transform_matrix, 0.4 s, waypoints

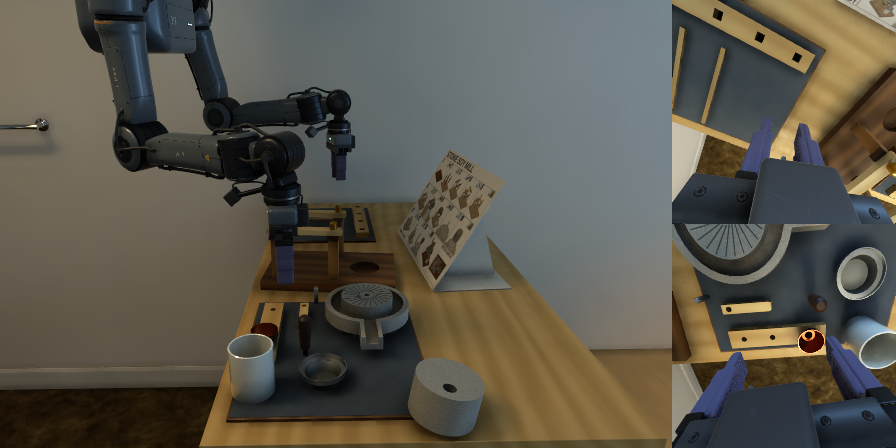R 352 -435 164, 0 1 -100, 11 -99 -1, 92. L 463 150 199, 0 0 -100, 27 -96 0, 28. Base. Camera 438 -1277 528, 1 95 -32, 100 -1 -1
right matrix: 0.994 0.111 0.000 0.352 0.111 -0.994 0.006 -0.435 0.000 -0.006 -1.000 0.164; gripper: 0.092
left matrix: 0.962 0.273 -0.002 0.463 0.273 -0.962 -0.003 0.150 -0.003 0.002 -1.000 0.199; gripper: 0.028
base: 0.000 0.000 0.000

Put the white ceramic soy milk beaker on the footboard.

right matrix: 0.966 0.258 -0.001 0.309 0.258 -0.966 0.000 -0.589 -0.001 0.000 -1.000 0.127
